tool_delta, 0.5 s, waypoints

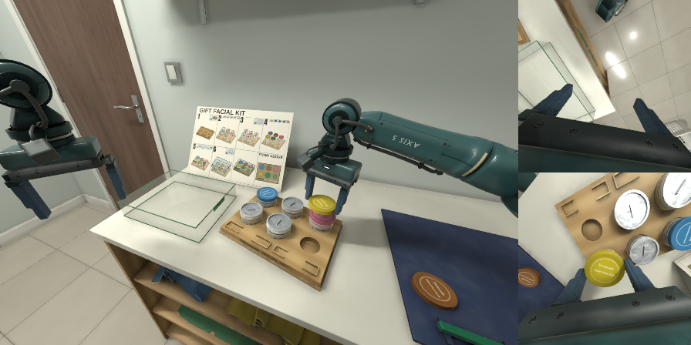R 160 285 357, 0 100 1, -71 0 71, 69. L -346 226 283, 0 100 0, -87 0 -49, 110. Base. Camera 401, 0 49 87, 100 0 0

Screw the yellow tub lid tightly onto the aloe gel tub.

R557593490500501387490 L500500501500500500500 B500500500
